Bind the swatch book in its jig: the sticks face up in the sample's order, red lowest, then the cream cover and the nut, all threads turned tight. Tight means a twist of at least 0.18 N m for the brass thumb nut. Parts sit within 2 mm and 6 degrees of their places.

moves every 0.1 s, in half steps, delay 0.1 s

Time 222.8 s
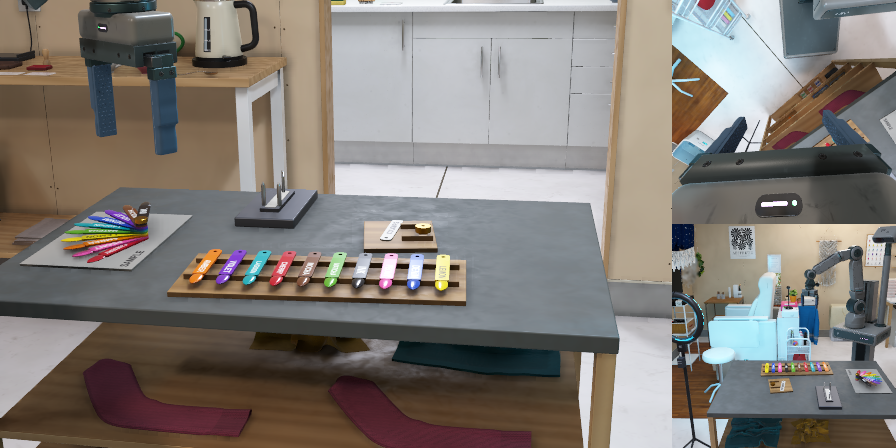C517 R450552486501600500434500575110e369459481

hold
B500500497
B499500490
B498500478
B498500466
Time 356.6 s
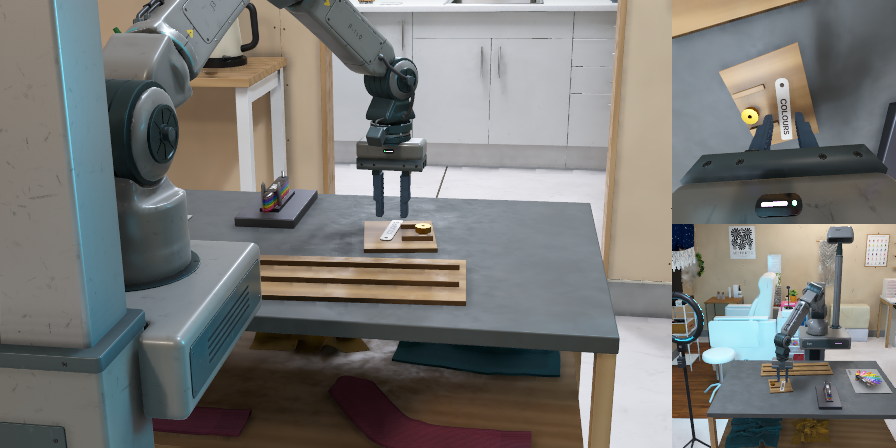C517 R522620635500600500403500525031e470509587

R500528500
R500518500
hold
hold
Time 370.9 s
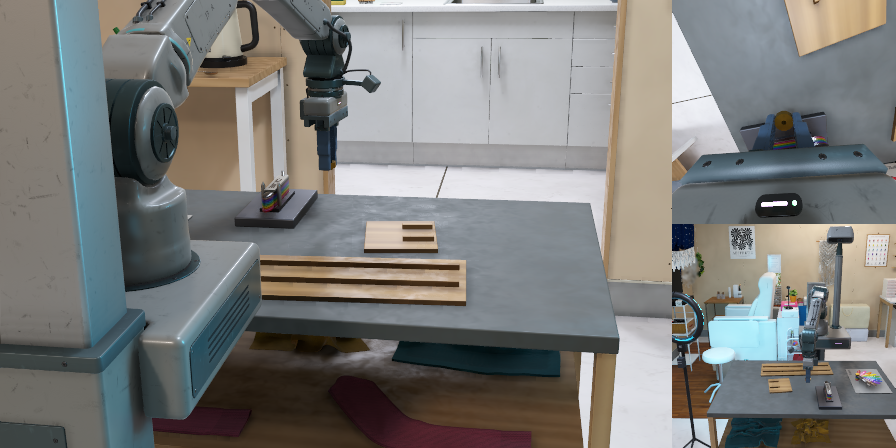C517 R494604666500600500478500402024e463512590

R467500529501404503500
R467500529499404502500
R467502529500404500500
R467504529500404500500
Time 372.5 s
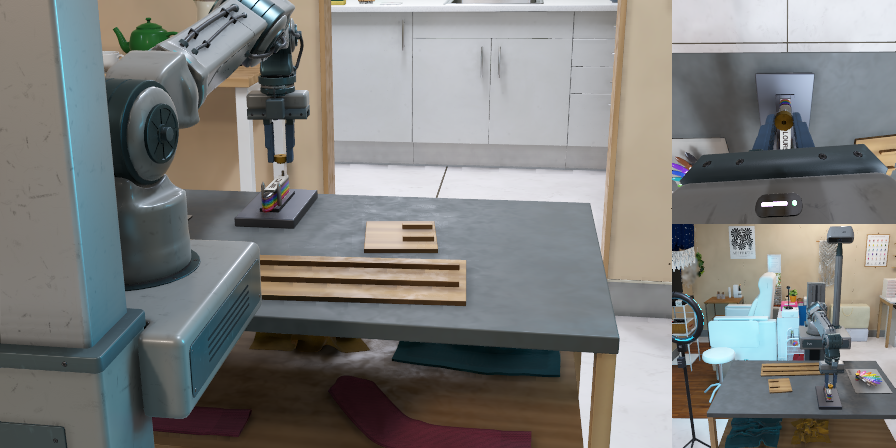C517 R473606684500600500599500488024e468534597

hold
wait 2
R502504501500504500500
R502510501500508500500
R502514501
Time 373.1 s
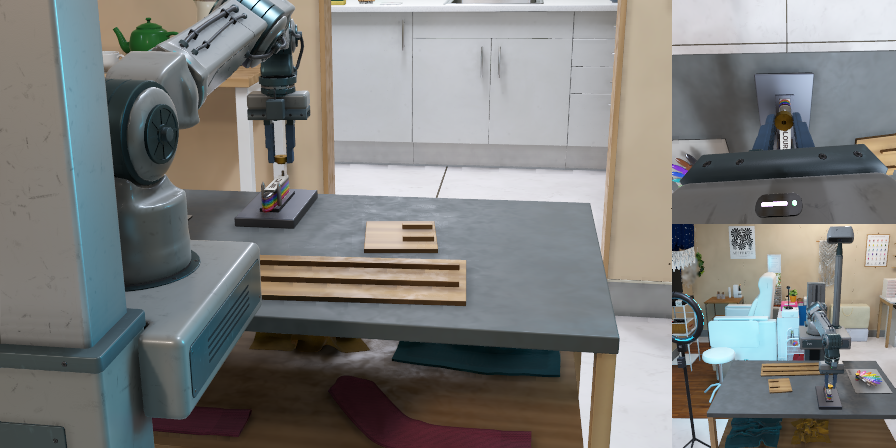C517 R473606684500600500599500486024e468534597

R500512500
R500510500
R500510500
R500510500
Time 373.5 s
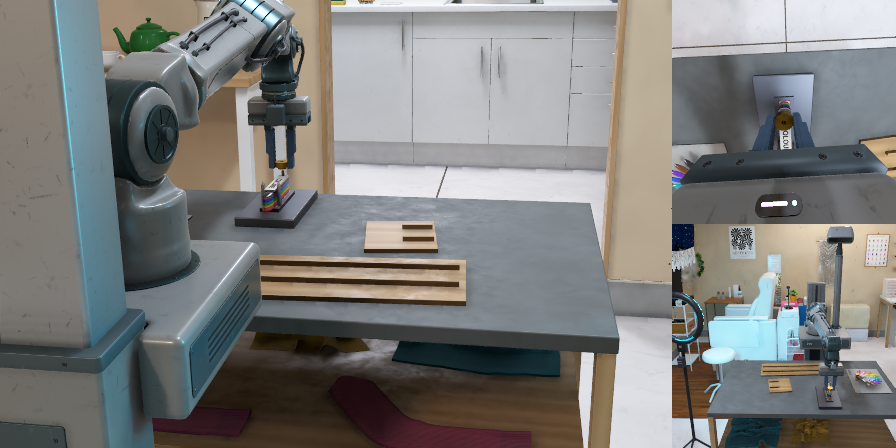C517 R473609684500600500599500485024e468536597

R500510500
R500514500
R500518500
hold
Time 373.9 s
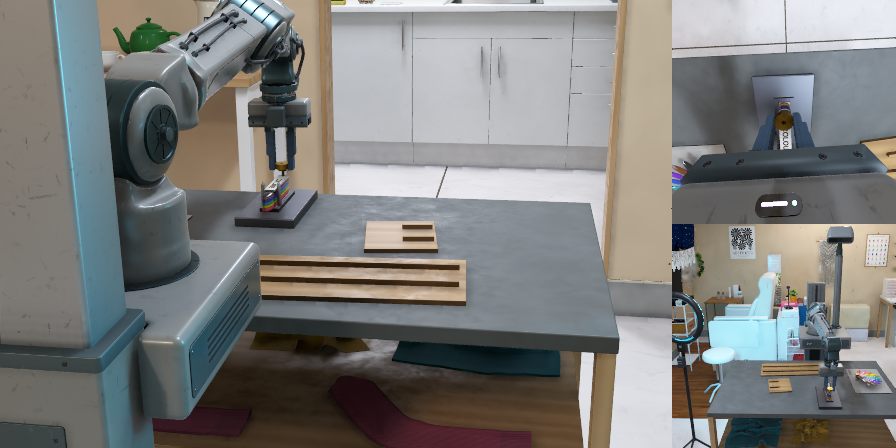C517 R473609684500600500599500485024e468537597

hold
R498510499
R498502499
R501498498
R501496498
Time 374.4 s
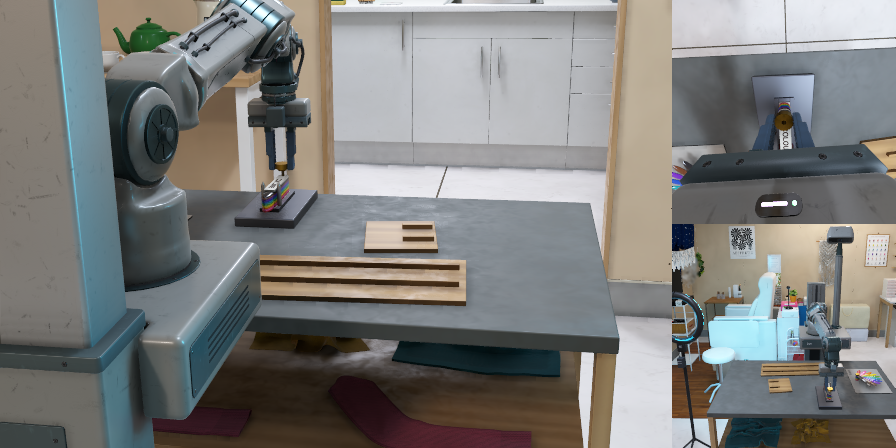C517 R473609684500600500599500485024e468536597

hold
hold
hold
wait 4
R502502501
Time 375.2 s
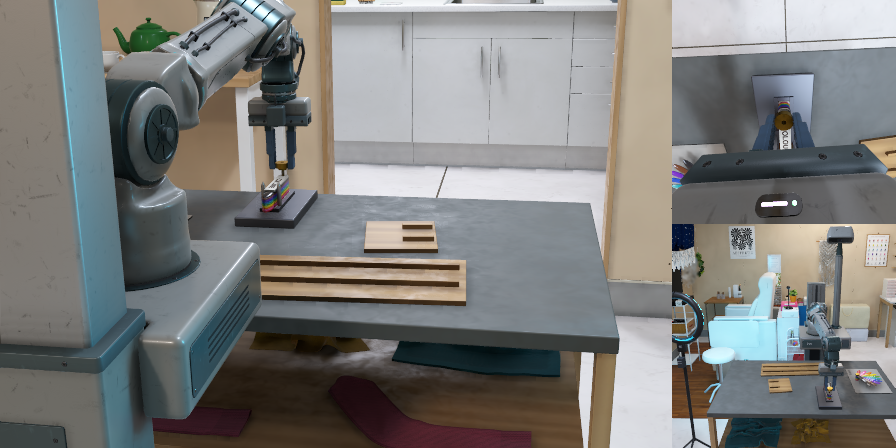C517 R473609684500600500599500485024e468536597

R502504501
R500506500
R498508499
R500510500
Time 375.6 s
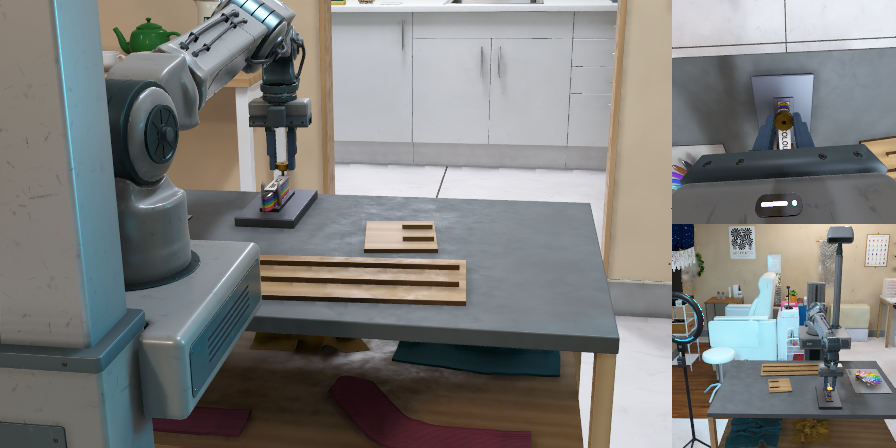C517 R473609684500600500599500485024e468536597

R500510500
R500506500
hold
R500504500
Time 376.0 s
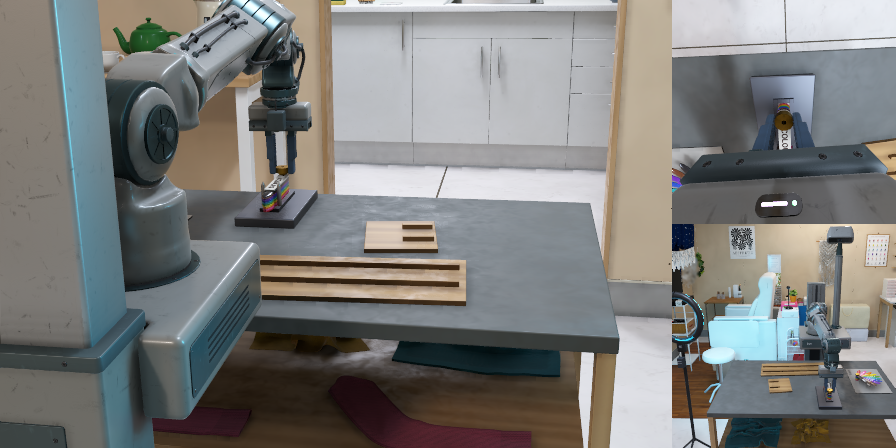C517 R473611684500600500599500485024e469537597

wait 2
R500504500500544500500
R500502500500588500500
R500502500501608498500
R500504500499612497500
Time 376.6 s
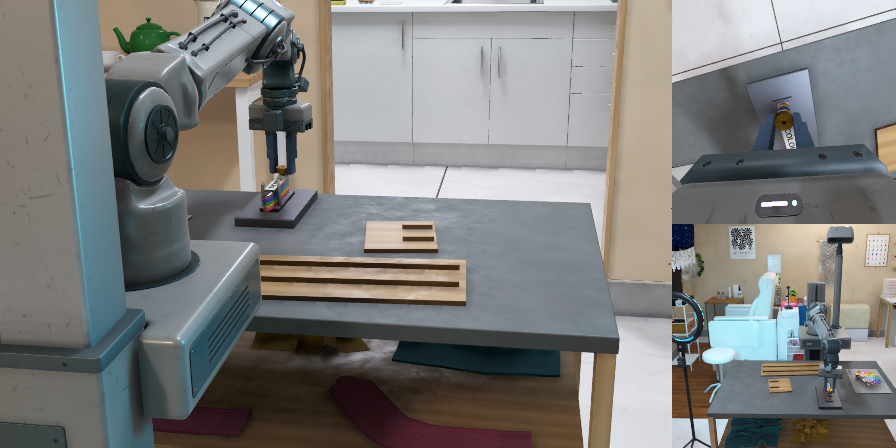C517 R473611684499600500590501456024e468537597

R501504498499612497500
R501504498500610500500
R501504498500608500500
R501504498498610499500
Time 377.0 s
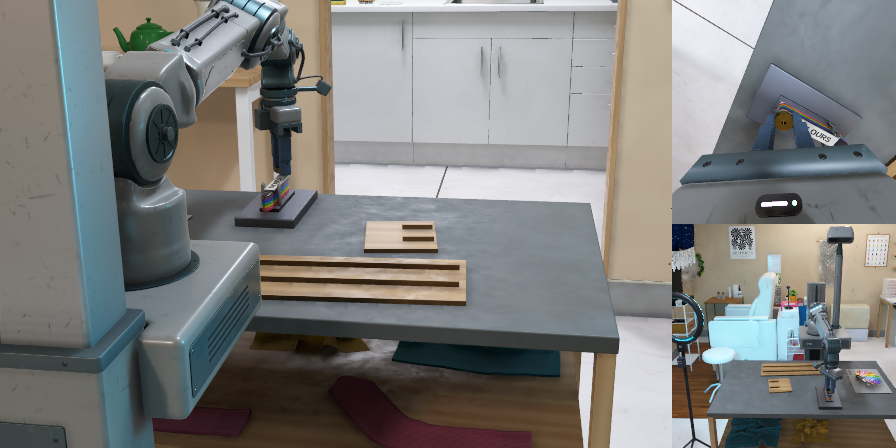C517 R473611684500600501530501405024e466535598

R499504497499610497500
R499504497498610499500
R500504496498610499500
R499506497498610499500
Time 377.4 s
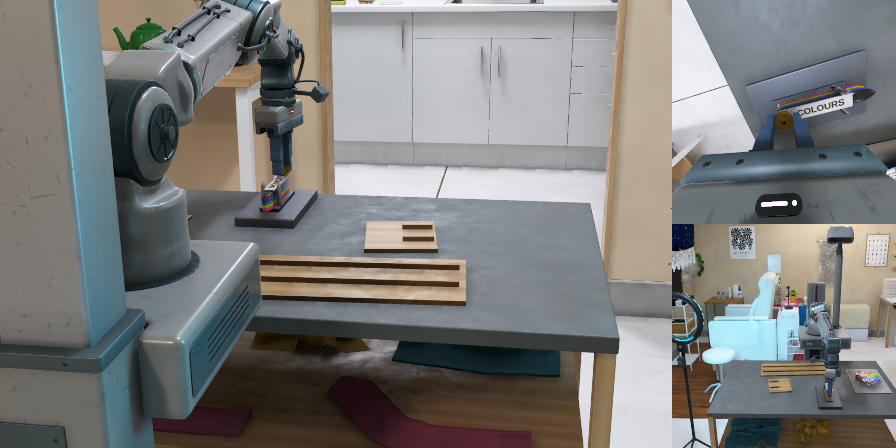C517 R473611684500600501453501412024e464534598

R500506496498610499500
R500506496498610499500e497504501
R500506496498610499500
R500506496500610500500
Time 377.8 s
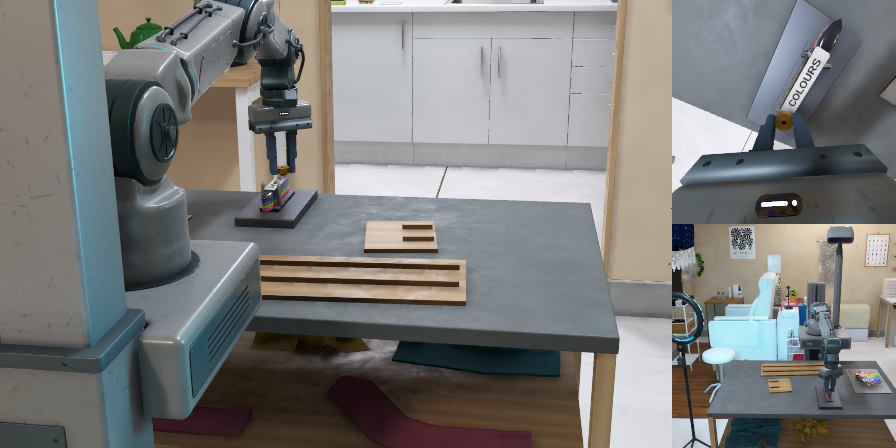C517 R473611684500600501404501473024e462534598

R499506495500610500500
R498506496498610499500
R498506496497610501500
R498506496500610500500
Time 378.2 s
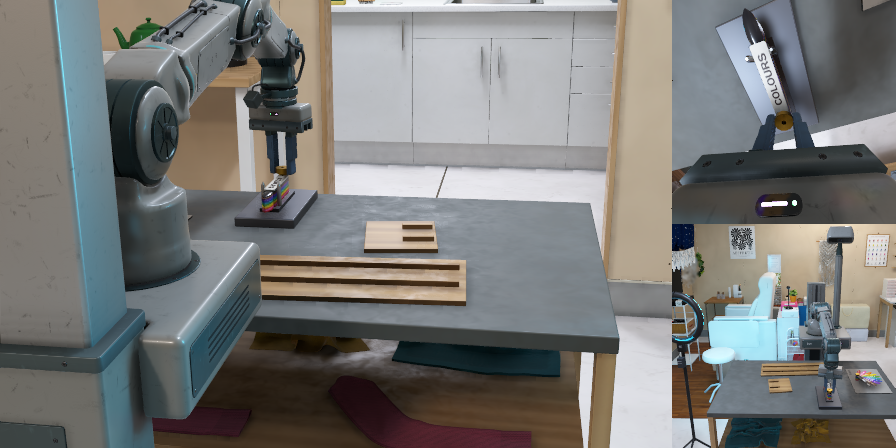C517 R473611684500600501414500551024e460533599

R498506496500610500500
R498508496500608500500
R498508496500608500500
R498508496500610500500
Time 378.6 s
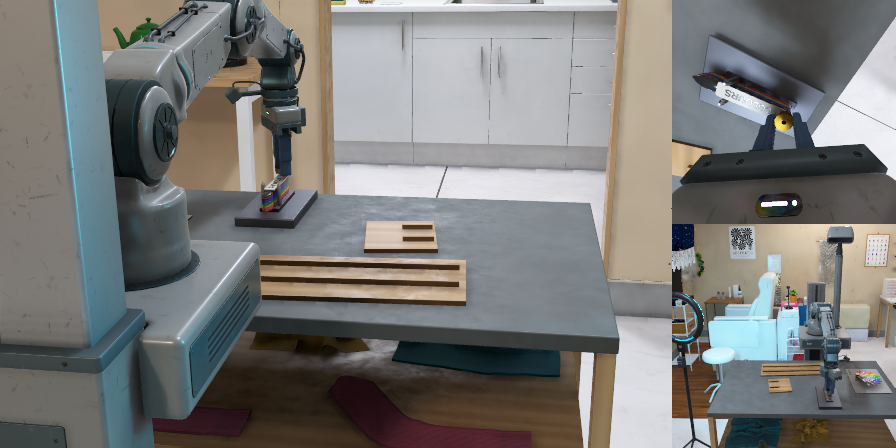C517 R473611684500600501476500597024e458533599

R497508498500610500500
R497506498500610500500
R497506498500610500500
R498506499500610500500
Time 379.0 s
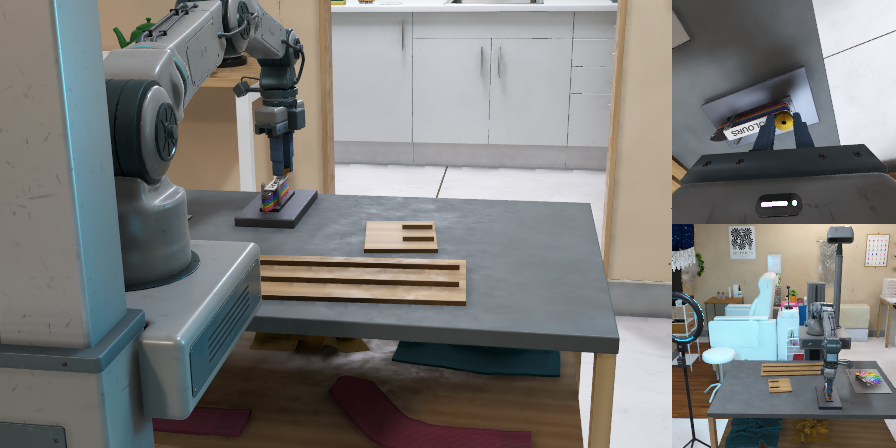C517 R473611684500600500553499585024e455533600

R498506499500610500500
R498506499500604500500
R498506499500576500500
R498506499500546500500
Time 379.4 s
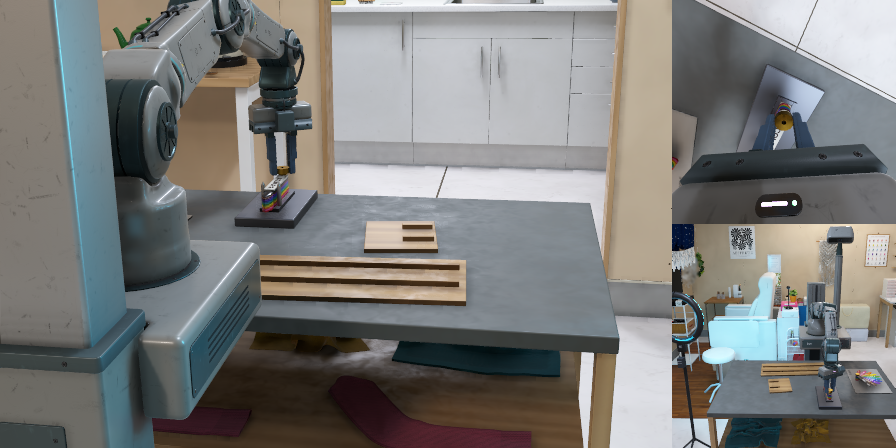C517 R473612684500600500598500522024e453533600

R498506499500530500500
R498506499500526500500
R498506499500526500500
R499508497497526501500e486514504
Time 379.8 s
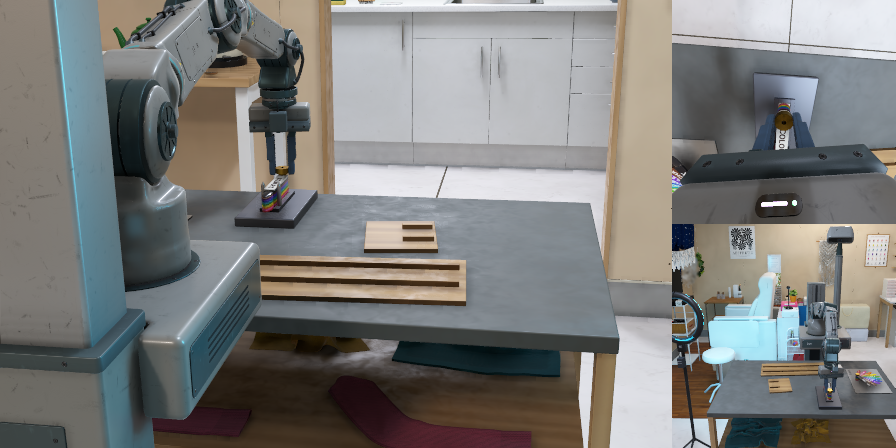C517 R473612684500600501600500494024e452533600

R501508498497526501500e465524507
R501506498498526499500e450532510
R500504500499518497500
hold
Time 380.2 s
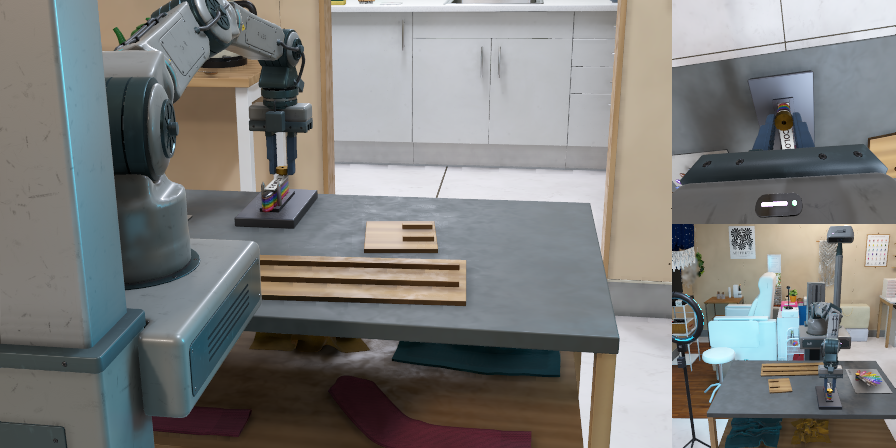C517 R473612684499600500597501475024e446536602

R500504500e492508502
hold
hold
R500504500500498500514
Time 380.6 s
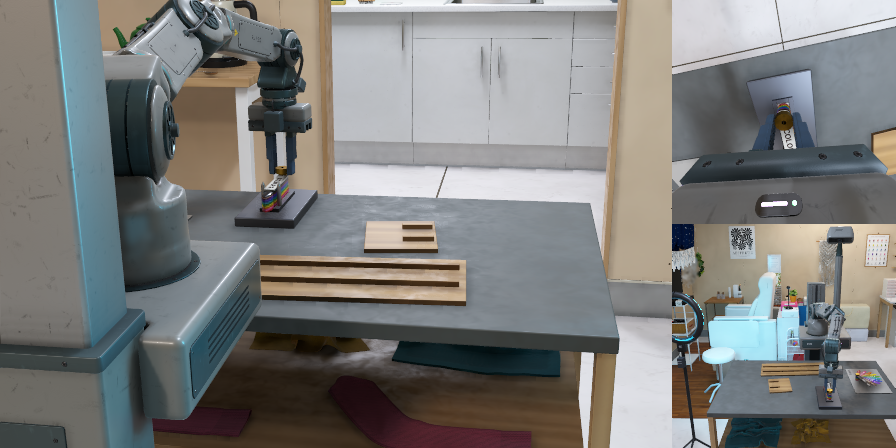C517 R472612684500600500596500471024e444538602

hold
hold
hold
R500500500500496500500
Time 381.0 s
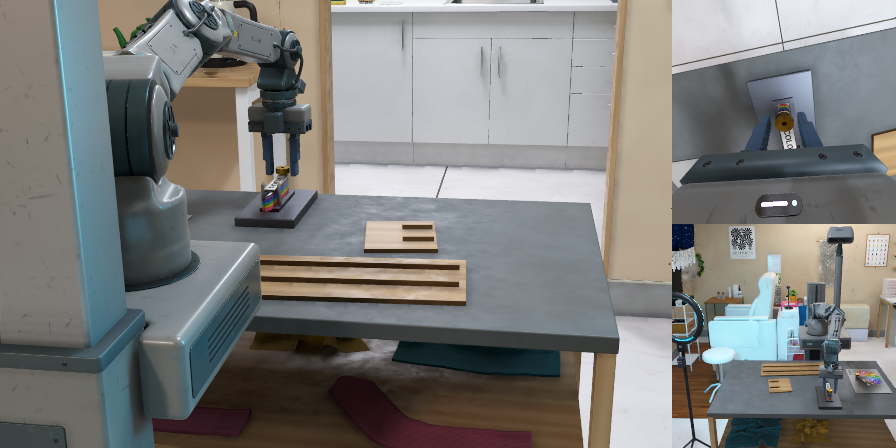C517 R473612684500600500596500472038e444538602

R500500500500464500500
R500498500500424500500
R501496498500400500500
R501498498499394502500
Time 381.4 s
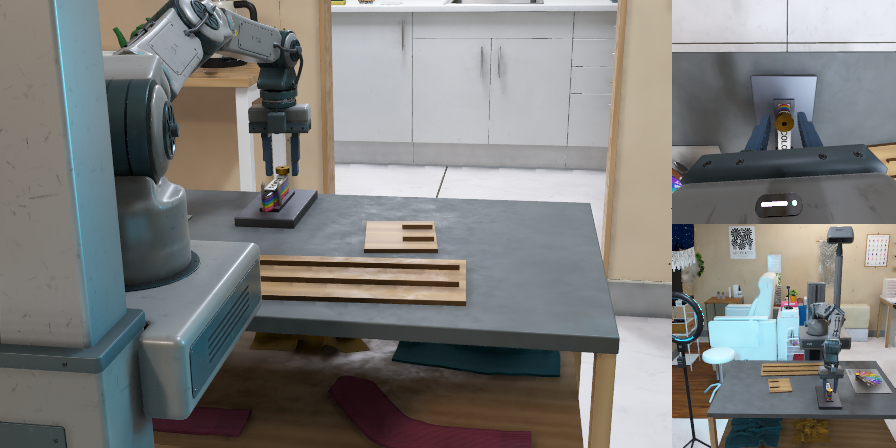C517 R473612684500600500600500498038e444538602

R500498500499392502500
R502500501499392502500
R500500500500392500500
R500500500500392500500
